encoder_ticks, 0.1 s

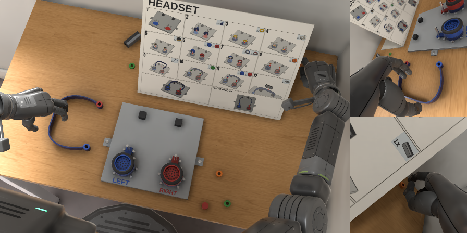R joints 42 36 -23 46 66 -33 -43, 648 -459 23, 29 -10 -95, 93 26 25, 0, tips 33 78 95, 29 110 121, 5 40 64, -10 38 59, -22 37 55. L joints 56 75 -80 129 61 -40 9, 342 211 99, 0 0 -100, -64 77 -1, 62, tips 15 -8 125, 24 -85 125, 6 -85 126, -10 -40 66, -22 -39 59. Torso joints 302. Base. Camera 55 -177 1083, 35 7 -93, 21 -98 1
2528,2463,1786,2572,2802,1667,1562,0,33,78,95,29,110,121,5,40,64,-10,38,59,-22,37,55,2683,2898,1135,3514,2743,1598,2149,62,15,-8,125,24,-85,125,6,-85,126,-10,-40,66,-22,-39,59,302,0,0,2048

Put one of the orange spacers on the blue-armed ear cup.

2528,2457,1789,2557,2811,1674,1544,0,33,78,95,29,109,121,5,41,64,-10,38,59,-22,37,54,2683,2898,1135,3514,2743,1598,2149,62,15,-8,125,24,-86,125,6,-85,126,-10,-40,66,-21,-39,59,302,0,0,2048
